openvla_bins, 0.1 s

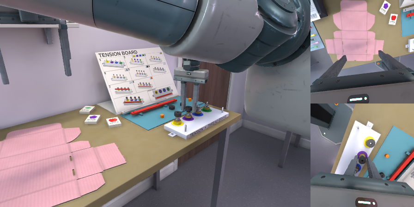R 141 20 851, 0 94 35, -87 -17 46, 36. L -293 -73 508, 0 94 35, 80 -21 56, 128. Base. Camera 380, 0 -94 -35

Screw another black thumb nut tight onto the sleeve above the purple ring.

128 128 129 128 128 127 86 128 128 128 128 128 128 255 128 128 128
